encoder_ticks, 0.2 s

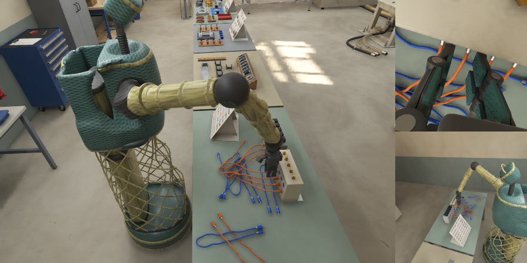R joints 120 34 16 102 -69 -32 45, 733 -360 98, 7 -1 -100, -7 -100 0, 28. Torso joints 831. Base. Camera 307 -1196 1141, 4 76 -65, 99 -10 -5
3411,2433,2232,3204,1265,1689,2562,28,831,0,0,2048

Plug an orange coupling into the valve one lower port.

3458,2430,2246,3246,1269,1658,2541,28,830,0,0,2048
